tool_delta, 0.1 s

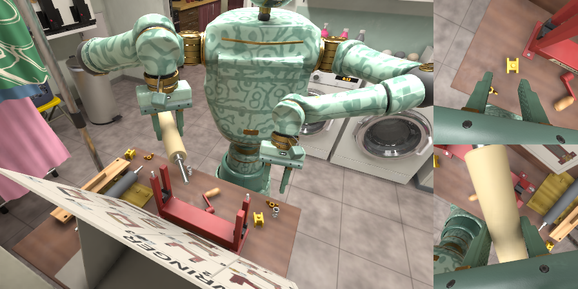R -112 328 439, -1 100 -1, -94 -1 -35, 41. L 162 483 401, -12 92 -37, -97 -4 22, 38. Base. Camera 619, 1 64 77, 100 -1 0

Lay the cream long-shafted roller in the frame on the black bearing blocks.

R544477520501500466460 L500500500 B500500500
